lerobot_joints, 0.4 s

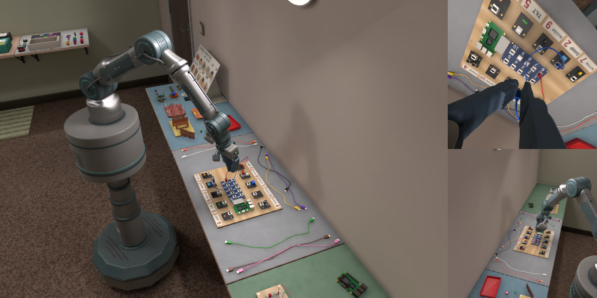R joints 71 53 88 21 33 -87, 286 -597 137, 22 -5 -97, 2 100 -5, 9. Torso joints 308. Base. Camera -499 -1428 1063, 54 60 -58, 73 -68 -3
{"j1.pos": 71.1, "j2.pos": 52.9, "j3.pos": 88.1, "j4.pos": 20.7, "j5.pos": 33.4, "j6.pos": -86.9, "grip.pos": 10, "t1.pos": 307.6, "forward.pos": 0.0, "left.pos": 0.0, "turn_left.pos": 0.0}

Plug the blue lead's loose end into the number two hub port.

{"j1.pos": 73.3, "j2.pos": 58.6, "j3.pos": 89.8, "j4.pos": 46.0, "j5.pos": 31.1, "j6.pos": -102.8, "grip.pos": 8, "t1.pos": 307.5, "forward.pos": 0.1, "left.pos": 0.1, "turn_left.pos": 0.0}
